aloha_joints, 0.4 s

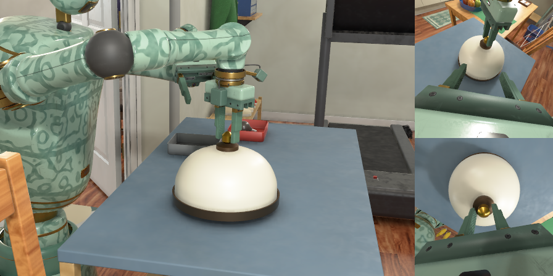R joints 125 29 -104 83 -106 108 -39, 574 -159 168, -1 0 -100, 83 -56 -1, 36. L joints 86 33 -57 125 -136 82 3, 491 -10 219, 39 -70 -59, -87 -49 0, 75. Torso joints 219. Base. Camera 732 -1356 526, -16 94 -29, 98 17 2
[1.498, 0.573, -0.987, 2.186, -2.373, 1.423, 0.052, 0.68, 2.174, 0.507, -1.815, 1.451, -1.845, 1.888, -0.681, 0.32, 0.219, 0.000, 0.000, 0.000]

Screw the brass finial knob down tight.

[1.498, 0.573, -0.987, 2.187, -2.373, 1.424, 0.052, 0.68, 2.177, 0.510, -1.818, 1.460, -1.845, 1.879, -0.742, 0.13, 0.219, 0.000, 0.000, 0.000]
